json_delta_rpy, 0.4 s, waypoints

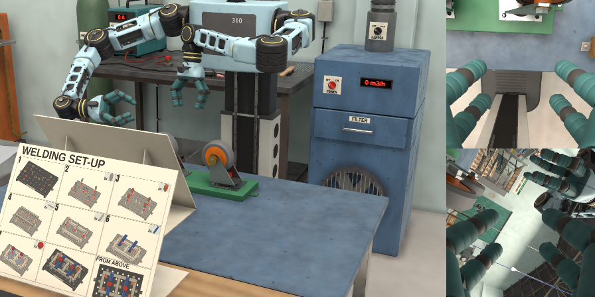R 398 -222 1010, -23 97 5, -54 -17 82, 37, tips 18 -27 131, 19 27 131, -19 26 131, -19 -26 131. L 304 -57 1024, 20 0 -98, 3 -100 0, 60, tips 19 38 131, 19 -38 131, -19 -37 131, -19 37 131. Base. Camera 1913 783 1495, -86 -38 -33, -41 91 1

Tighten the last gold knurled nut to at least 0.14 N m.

{"done": true}
